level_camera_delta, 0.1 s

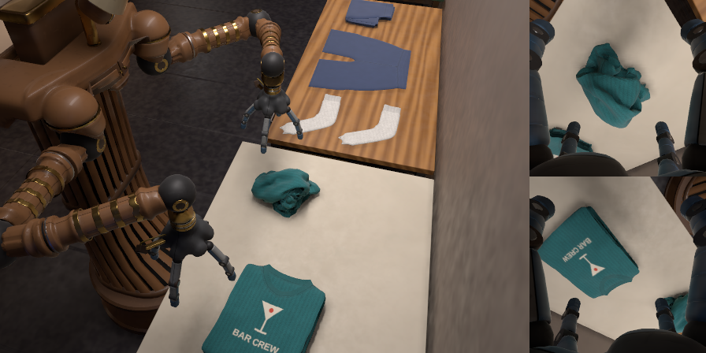R -190 1012 660, 0 100 0, 29 0 96, 195, tips 0 -110 179, 109 0 179, 0 109 179, -109 0 179. L 27 1092 1304, 0 100 0, 27 0 96, 195, tips 0 110 179, 110 0 179, 0 -110 179, -110 0 179. Base. Camera 2131, 0 72 70, 100 0 0

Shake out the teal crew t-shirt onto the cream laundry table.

Rt500500500m500500500 L504503498500500500487t500489500i489500500m500511500r511500500 B500500500
